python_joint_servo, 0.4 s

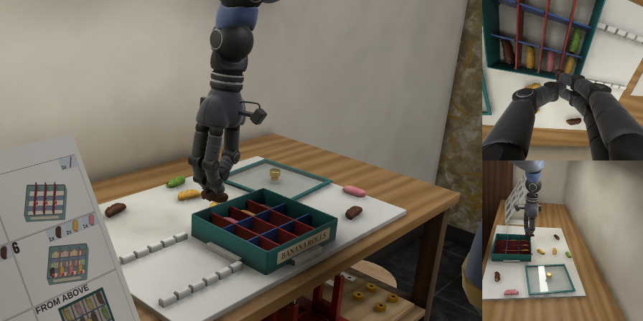R joints 100 25 -110 108 -66 5 73, 702 -11 113, -1 12 -99, -17 98 12, 0, tips 0 -4 176, 15 3 178, -15 3 177. Torso joints 662. Base. Camera -30 718 533, 63 -69 -34, -72 -69 5
arm.servo_j([1.752, 0.442, -1.924, 1.886, -1.145, 0.093, 1.268])
arm.gripper.move(0.000)
arm.move_thumb(0.000, -0.004, 0.176)
arm.move_index(0.015, 0.003, 0.178)
arm.move_middle(-0.015, 0.003, 0.177)
torso.move(0.662)
base.move(0.000, 0.000, 0.000)

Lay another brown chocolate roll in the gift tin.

arm.servo_j([1.740, 0.503, -1.921, 2.097, -1.169, -0.005, 1.539])
arm.move_thumb(0.000, 0.007, 0.169)
arm.move_index(0.015, -0.007, 0.173)
arm.move_middle(-0.015, -0.007, 0.173)
torso.move(0.661)
